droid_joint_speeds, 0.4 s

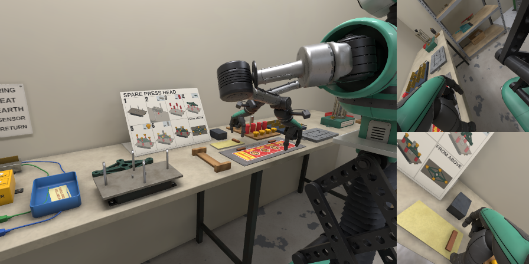R joints 81 6 -104 70 44 -62 83, 563 67 59, 0 -1 -100, 100 0 0, 40, tips 15 9 125, 15 84 126, 6 43 74, -10 41 66, -22 39 60. L joints 76 50 -105 128 69 -39 -9, 280 13 70, 1 0 -100, -2 100 0, 42, tips 15 -7 125, 15 -86 125, 7 -44 74, -10 -40 66, -22 -39 60. Torso joints 326. Base. Camera -264 884 424, 78 -54 -31, -56 -83 3

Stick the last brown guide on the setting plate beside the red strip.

[-0.09, -0.05, -0.02, -0.12, -0.06, 0.08, 0.00, 0.59, 0.000, 0.000, 0.000, 0.000, 0.000, 0.000, 0.000, 0.000, 0.000, 0.000, 0.000, 0.000, 0.000, 0.000, 0.000, 0.00, 0.00, 0.00, -0.01, 0.00, 0.00, 0.00, 0.56, 0.000, 0.000, 0.000, 0.000, 0.000, 0.000, 0.000, 0.000, 0.000, 0.000, 0.000, 0.000, 0.000, 0.000, 0.000, 0.000, 0.000, 0.000, 0.000]
